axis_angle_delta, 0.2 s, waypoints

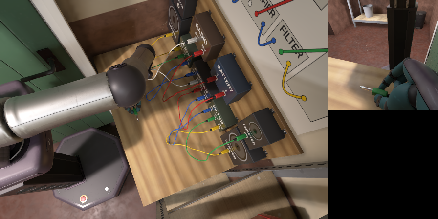R 421 47 53, 1 -64 -77, -100 -2 0, 1, tips 16 36 124, 16 59 125, 7 45 63, -10 41 57, -22 41 51. Base. Camera 404 -233 892, 15 27 -95, 92 -38 4

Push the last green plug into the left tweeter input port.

position: 0.0 0.0 0.0; gripper: 0.0; thumb: 0.0 0.7 -0.2; index: 0.1 -0.8 -0.2; middle: 0.0 0.0 0.0; ring: 0.0 0.1 -0.1; little: 0.1 -0.1 0.1
base: 0.0 0.0 0.0
